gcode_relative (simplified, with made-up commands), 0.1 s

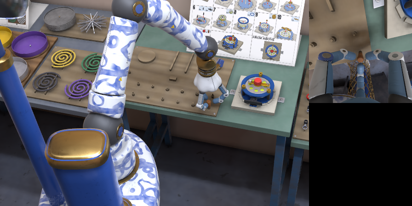R 368 -292 28, 1 -1 -100, -87 -50 -1, 26, tips 0 -21 133, 18 11 133, -18 10 133. Base. Camera -878 -301 1317, 69 11 -71, 5 -99 -10

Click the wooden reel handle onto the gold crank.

G91 G1 X-0.2 Y0.0 Z-1.4 A0.0 B0.0 C0.0 S16.8
M100 (index) -1.2 -0.1 0.0
M100 (middle) 2.0 -1.2 0.0
